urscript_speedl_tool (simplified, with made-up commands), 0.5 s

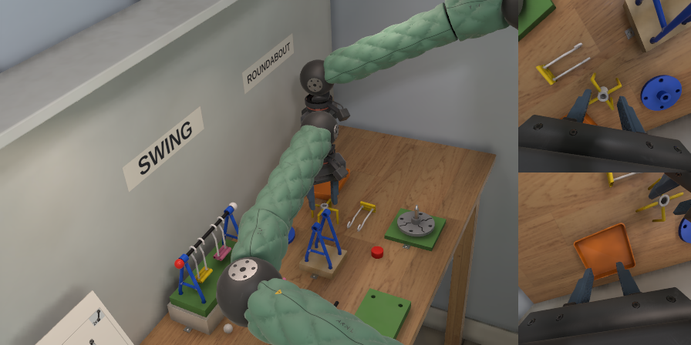R 78 863 1372, 0 100 0, -59 0 -81, 42. L 68 919 1211, 0 100 0, -97 0 -26, 48. Base. Camera 980, -6 56 83, 99 10 0

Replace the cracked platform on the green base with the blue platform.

right: speedl(in_tool([0.151, 0.035, -0.001, 0.00, 0.00, 0.00]), a=5)
right: rq_move(159)
left: speedl(in_tool([0.019, 0.179, -0.019, 0.00, 0.00, 0.00]), a=5)
left: rq_move(144)
set_base([0.000, 0.000, 0.000])
